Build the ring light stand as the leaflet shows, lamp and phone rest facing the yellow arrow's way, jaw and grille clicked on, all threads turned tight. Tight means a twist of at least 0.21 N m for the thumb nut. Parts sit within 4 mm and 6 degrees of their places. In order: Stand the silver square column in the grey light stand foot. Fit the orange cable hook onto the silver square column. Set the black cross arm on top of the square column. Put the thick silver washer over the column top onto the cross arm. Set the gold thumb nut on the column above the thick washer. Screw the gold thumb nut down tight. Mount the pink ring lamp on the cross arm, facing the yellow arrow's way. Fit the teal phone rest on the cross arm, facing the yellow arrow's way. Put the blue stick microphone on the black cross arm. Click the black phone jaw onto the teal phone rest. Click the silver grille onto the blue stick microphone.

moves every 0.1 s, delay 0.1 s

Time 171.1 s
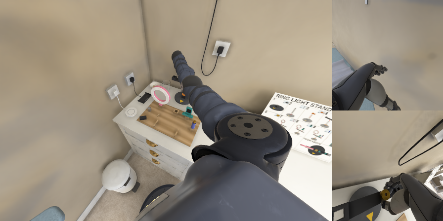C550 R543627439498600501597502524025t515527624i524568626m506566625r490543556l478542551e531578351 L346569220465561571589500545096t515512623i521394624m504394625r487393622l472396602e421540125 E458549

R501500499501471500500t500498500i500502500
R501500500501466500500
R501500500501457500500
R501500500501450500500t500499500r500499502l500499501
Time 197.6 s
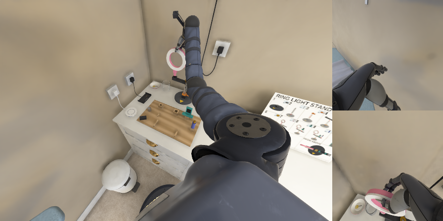C550 R522575453455586525552502586016t515530624i524561625m506561625r490542556l478542551e535578352 L346569220465561571589500545096t515512623i521394624m504394625r487393622l472396602e421540125 E458549

R499499500
hold
hold
hold
R500501499
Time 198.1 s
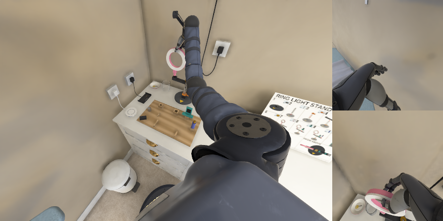C550 R522575453455586525552502586016t515530624i524561625m506561625r490542556l478542551e535577352 L346569220465561571589500545096t515512623i521394624m504394625r487393622l472396602e421540125 E458549

R501503498500499500500
R501504498500498501500
R501505499
R501505500501499500500
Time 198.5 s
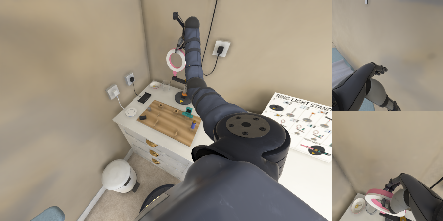C550 R522576452455586524550503586016t515530624i524561625m506561625r490542556l478542551e536579352 L346569220465561571589500545096t515512623i521394624m504394625r487393622l472396602e421540125 E458549

R500505500
R500505500500500500500
R500505499
R500505499
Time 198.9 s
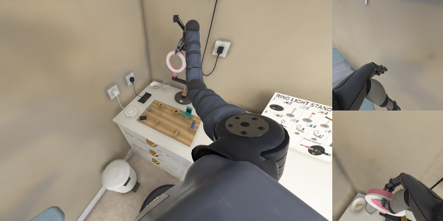C550 R522579452454586524550502587016t515530624i524561625m506561625r490542556l478542551e536581351 L346569220465561571589500545096t515512623i521394624m504394625r487393622l472396602e421540125 E458549

R500505500
R500505500
R499505499
R499505499
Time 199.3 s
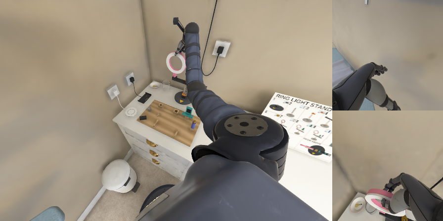C550 R522581452454586524550502587016t515530624i524561625m506561625r490542556l478542551e536582351 L346569220465561571589500545096t515512623i521394624m504394625r487393622l472396602e421540125 E458549

R500505500
R500504500
R500504500
R500503500
